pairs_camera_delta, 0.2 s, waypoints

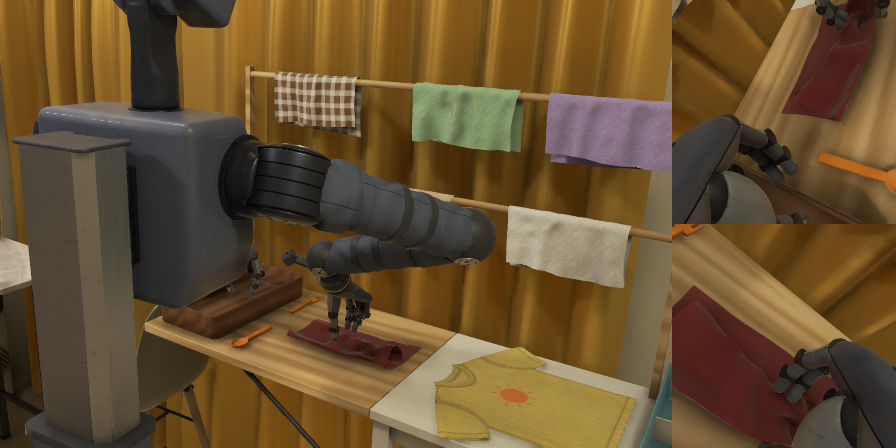R 17 228 1429, -4 96 29, 56 -22 80, 45, tips 15 17 124, 24 77 125, 6 77 125, -10 40 66, -22 39 60. L -220 148 1533, -4 96 28, -96 5 -28, 30, tips 15 -24 124, 24 -69 125, 7 -69 125, -10 -41 66, -22 -39 60. Base. Camera 680, 4 -96 -28

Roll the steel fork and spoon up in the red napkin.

R: position x=+4 y=+0 z=+5 rotation rx=-0.1 ry=+1.4 rz=+0.4 grip=-10 thumb thumb_x=+1 thumb_y=+10 thumb_z=-1 index index_x=-1 index_y=-5 index_z=+0 middle middle_x=+0 middle_y=-5 middle_z=-1 ring ring_x=+0 ring_y=+0 ring_z=-2 little little_x=+1 little_y=+1 little_z=-2 | L: position x=+0 y=+0 z=+0 grip=+1 thumb thumb_x=+0 thumb_y=+0 thumb_z=+0 index index_x=+0 index_y=+0 index_z=+0 middle middle_x=+0 middle_y=+0 middle_z=+0 ring ring_x=+0 ring_y=+0 ring_z=+0 little little_x=+1 little_y=+0 little_z=-1 | base forward=+0 left=+0 turn_left=+0.0
